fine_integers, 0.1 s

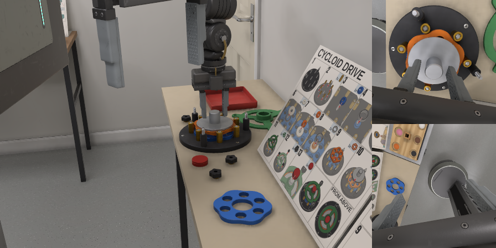R 395 -203 378, 0 0 -100, -66 -76 0, 110. L 418 423 73, 0 0 -100, 97 24 0, 46. Base. Camera 491 -701 511, -12 91 -38, 99 11 -5
39478,-20317,37755,29398,-10969,-4,11000,41837,42281,7345,19355,24743,12,4615,0,0,0

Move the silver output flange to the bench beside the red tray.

39465,-20318,37758,29399,-10969,-2,11000,41862,42287,6746,19337,24735,21,4615,-1,0,-4
